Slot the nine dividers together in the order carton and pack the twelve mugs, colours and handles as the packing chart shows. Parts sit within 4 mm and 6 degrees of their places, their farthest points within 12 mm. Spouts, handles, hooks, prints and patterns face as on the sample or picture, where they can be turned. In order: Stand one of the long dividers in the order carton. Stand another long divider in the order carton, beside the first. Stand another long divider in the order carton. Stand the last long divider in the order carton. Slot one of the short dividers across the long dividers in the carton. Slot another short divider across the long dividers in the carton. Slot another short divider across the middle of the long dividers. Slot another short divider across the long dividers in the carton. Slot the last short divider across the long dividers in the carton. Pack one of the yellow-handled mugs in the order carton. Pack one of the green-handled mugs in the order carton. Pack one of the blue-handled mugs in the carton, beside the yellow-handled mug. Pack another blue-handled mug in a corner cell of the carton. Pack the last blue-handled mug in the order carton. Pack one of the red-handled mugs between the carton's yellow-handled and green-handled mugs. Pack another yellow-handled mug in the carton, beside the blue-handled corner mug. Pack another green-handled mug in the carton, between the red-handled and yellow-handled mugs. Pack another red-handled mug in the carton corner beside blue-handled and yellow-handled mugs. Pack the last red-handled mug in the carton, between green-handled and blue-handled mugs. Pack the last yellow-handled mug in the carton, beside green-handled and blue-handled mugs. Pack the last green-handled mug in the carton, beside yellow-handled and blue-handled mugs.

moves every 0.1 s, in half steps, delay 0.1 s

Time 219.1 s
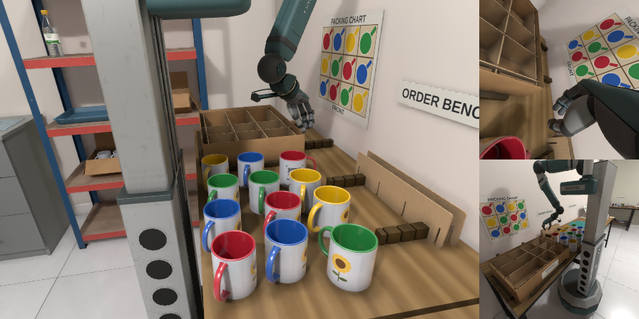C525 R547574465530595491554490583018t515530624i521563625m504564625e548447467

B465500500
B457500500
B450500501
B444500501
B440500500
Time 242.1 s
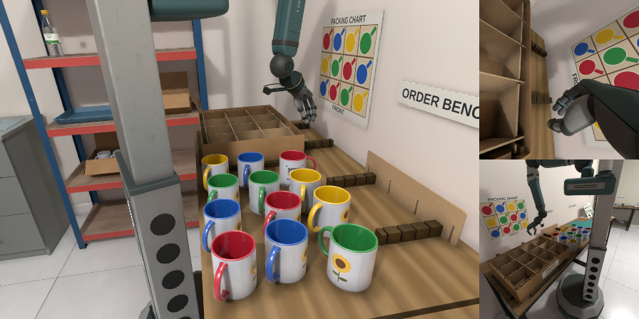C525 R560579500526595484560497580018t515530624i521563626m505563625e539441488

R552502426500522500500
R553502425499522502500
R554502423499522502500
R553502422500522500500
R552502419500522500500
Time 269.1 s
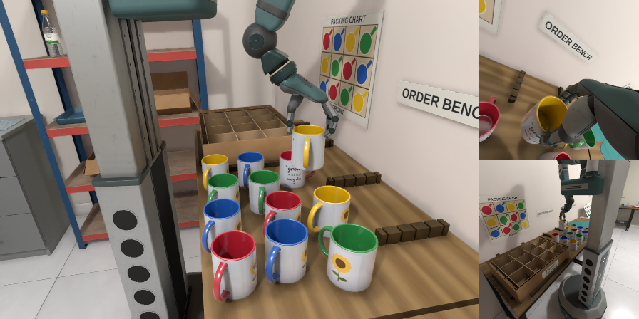C525 R541560418501600503596500473073t515503625i521591626m504590625e543425414

R536500566500474500500
R535500573500474500500
R530498580500474500500
R528496583501472498500
R523498587501472498500
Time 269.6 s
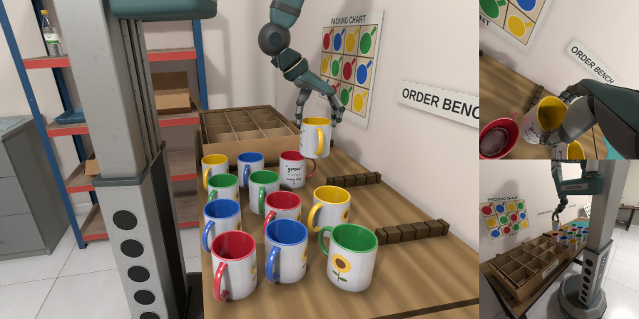C525 R550560438500600503600500498073t515503625i521591626m504590625e544422434

R519498589500474500500
R515498591502474501500
R508498593500472500500
R501498596500472500500t504540494i498471497
R499496596501474498500
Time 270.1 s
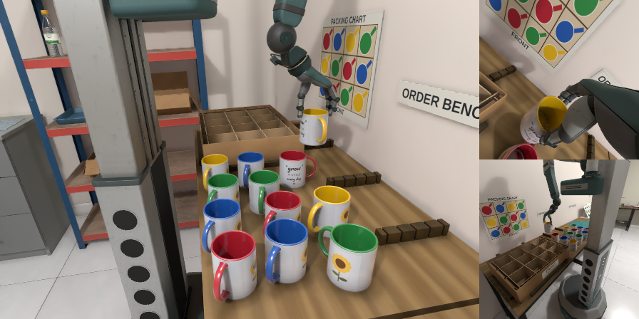C525 R553561462499600502597501524073t515503625i521591626m504590625e540421454

R493496597501474498500
R487498598500472500500
R482498599500474500500
R476498599502474501500
R471498600500474500500t501540494
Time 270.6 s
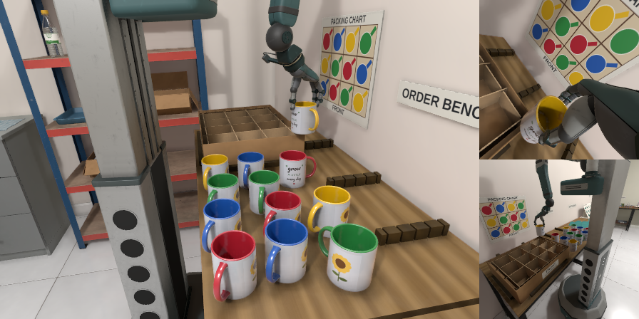C525 R549561488498600502588501548073t517503625i520591625m504590625e532420473

R465498598500472500500
R457498598500472500500
R453496597503474500500
R445496594503474500500
R441498593500474500500t500540494
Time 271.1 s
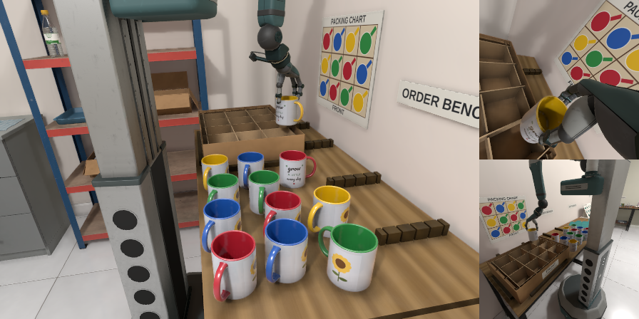C525 R538560514498600502573500569073t516503625i520591625m504590625e519420489

R441498583500476500500
R445498571500478500500
R460498547500486500500
R477496525502494501500
R490496510502498501500
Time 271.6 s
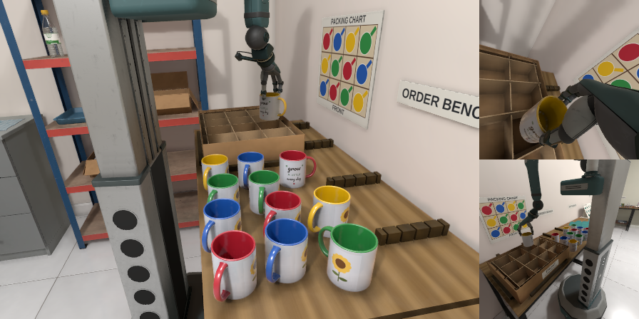C525 R527561529498600501561501579073t515503625i520591625m504590625e510420497

hold
hold
hold
R500508497
R500520497501498498500
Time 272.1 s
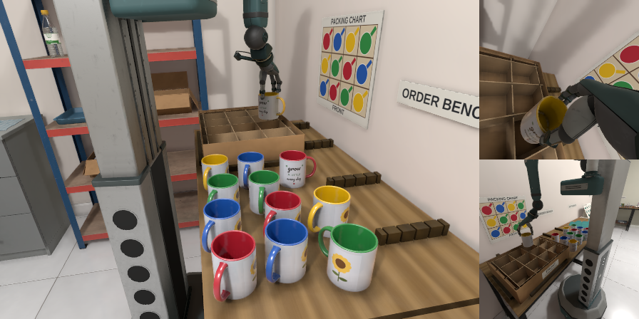C525 R526561530497600501560501580073t515503625i520591625m504590625e509421498

R501524498
R501524498
R501532498500500500500
R500544497
R500556497
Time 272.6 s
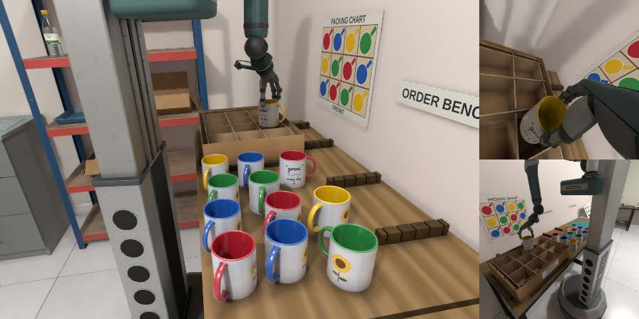C525 R526571530498600501560500580073t515503625i520591625m504590625e511430501

R500562500
R500560500
R498552499
R500542497
R501532498
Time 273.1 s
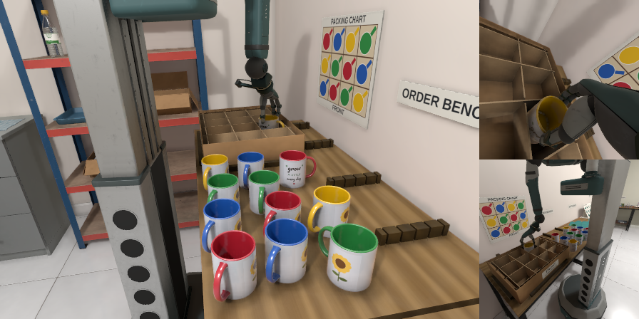C525 R526586530498600501560500580073t515503625i520591625m504590625e512446502

R500520500
R500512500
hold
hold
hold
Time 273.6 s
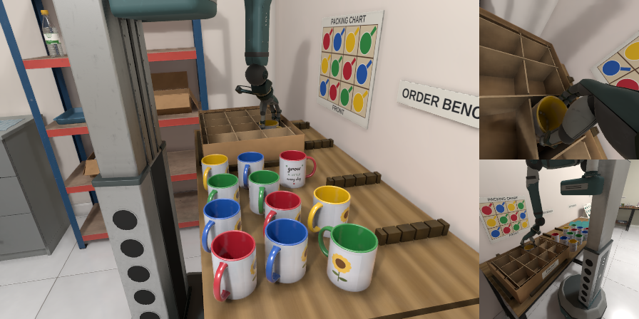C525 R526590530498600501560500580073t515502625i521591625m504590625e512449502

R500502500t500531497i500478499m501491499
Rt500511501i500493501m500497500
Rt500499500i500501500m500501500
Rt500497500i499503500m500503500
Rt500496500i499504500m500505500
hold
Rt500499500i500502500m500504500
Ri501501500
Rt501500500
Rt500499500
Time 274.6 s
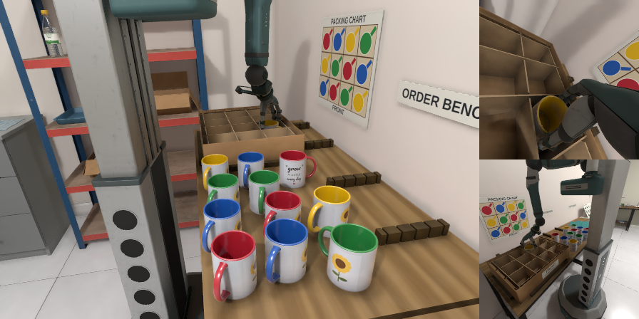C525 R526590530498600502560500580084t515497625i521596626m504597625e512449502

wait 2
R500490500
R500476500t500497500i500504500m500504500
R498450499
R500430497
R501436498
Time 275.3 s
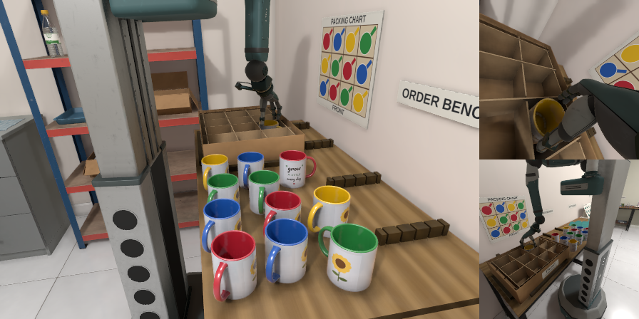C525 R526582530498600502560500580091t515494625i521600626m504600626e511439502

R500456500
R500478500
hold
R500500500
hold
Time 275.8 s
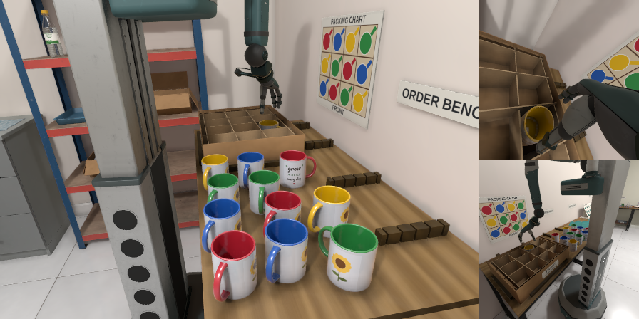C525 R526574530498600502560500580092t515494625i521600626m504600625e511433501

B500500499
B496500493
B490500482
B482501468
R498498499 B476501456
R500498497 B470501447
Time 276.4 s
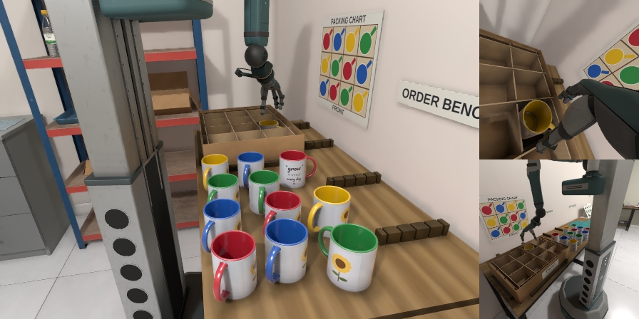C525 R527574523498600502567500574092t515494625i521600626m504600625e510433495

B465502438
B461503430
B459503427
B457503426
R501500498 B457503426
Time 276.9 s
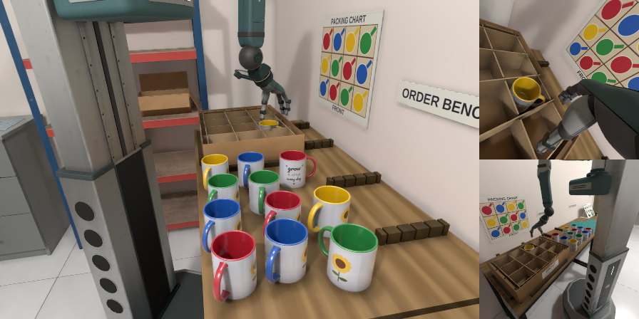C525 R527574504499600502582500557092t515494625i521600626m504600625e505433483

B459503428
B461503432
B465502438
R500500500 B470502448
B475501457
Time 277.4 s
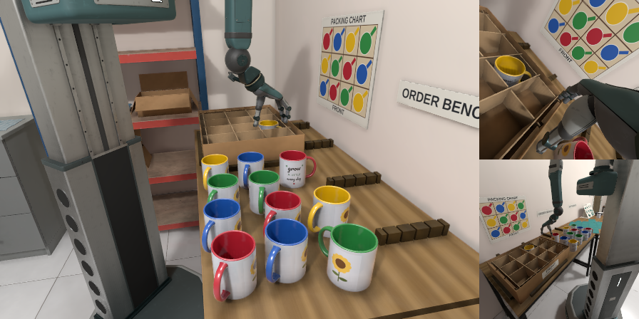C525 R522574483499600502594500534092t515494625i521600626m504600625e495433468

R502500501 B482501469
B489501481
B496501492
R500502500
hold
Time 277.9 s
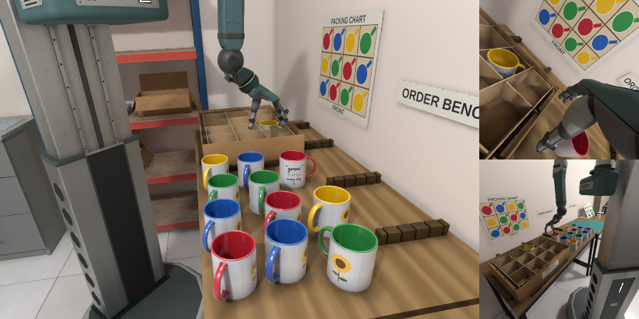C525 R519574478499600502597500526092t515494625i521600626m504600625e490433464

R500500500
hold
hold
hold
R500500493500502500500
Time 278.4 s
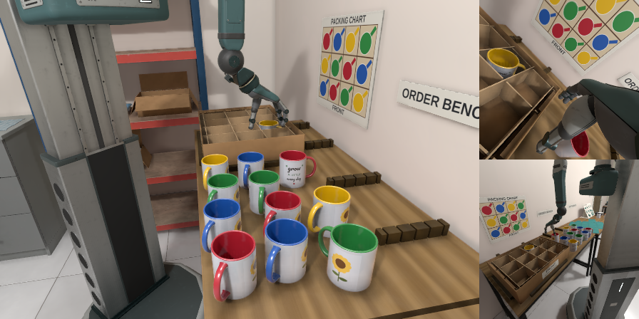C525 R519574478499600502597500526092t515494625i521600626m504600625e490433464

R501502481500504500500
R505504456498510499500
R507506430498514499500
R505506409497518500500
R503508398497522500500
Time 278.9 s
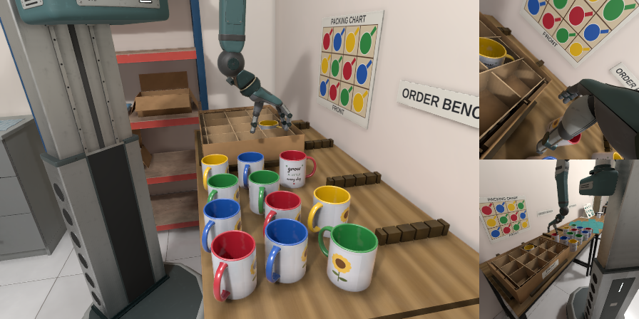C525 R521575466500600502598500518092t515494625i521600626m504600625e491434458

R499508394497522500500
R493508395497522500500
R487508396497522500500
R482508397497522500500
R478508399496522499500
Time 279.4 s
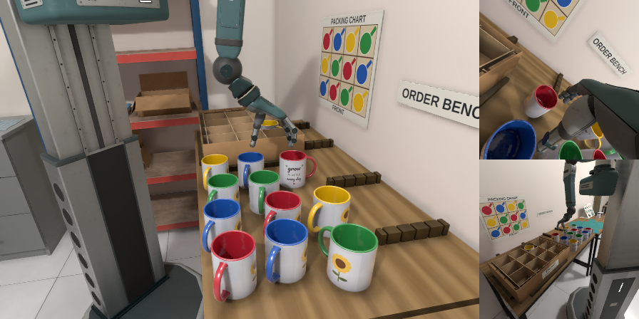C525 R519578436500600499600500494092t515494625i521600626m504600625e494437434

R474508401496522499500
R471508411497520500500
R473506425497516500500
R481504449497512500500
R489502472
